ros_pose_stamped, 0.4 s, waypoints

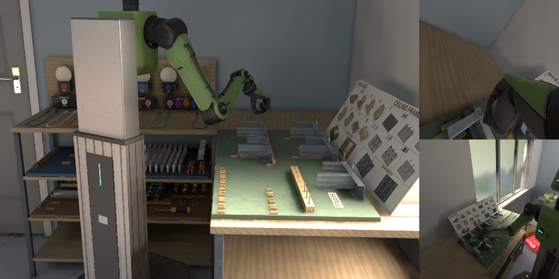R 530 -345 99, 8 -13 -99, 89 -43 13, 0, tips 18 38 106, 19 51 108, 7 43 67, -10 41 60. Base. Camera -1367 -1201 579, 82 49 -28, 51 -86 0
pose: {position: {x: 0.5300, y: -0.3450, z: 0.0988}, orientation: {x: 0.847, y: 0.527, z: -0.003, w: 0.077}}
gripper: {position: 0.0000}
thumb: {thumb_x: 0.0176, thumb_y: 0.0376, thumb_z: 0.1056}
index: {index_x: 0.0192, index_y: 0.0513, index_z: 0.1078}
middle: {middle_x: 0.0067, middle_y: 0.0435, middle_z: 0.0669}
ring: {ring_x: -0.0098, ring_y: 0.0412, ring_z: 0.0598}
base: {forward: 0.0000, left: 0.0000, turn_left: 0.000}

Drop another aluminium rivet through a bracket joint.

pose: {position: {x: 0.5303, y: -0.3450, z: 0.0843}, orientation: {x: 0.842, y: 0.534, z: -0.003, w: 0.077}}
gripper: {position: 0.0003}
thumb: {thumb_x: 0.0180, thumb_y: 0.0402, thumb_z: 0.1044}
index: {index_x: 0.0193, index_y: 0.0494, index_z: 0.1070}
middle: {middle_x: 0.0066, middle_y: 0.0435, middle_z: 0.0668}
ring: {ring_x: -0.0098, ring_y: 0.0412, ring_z: 0.0597}
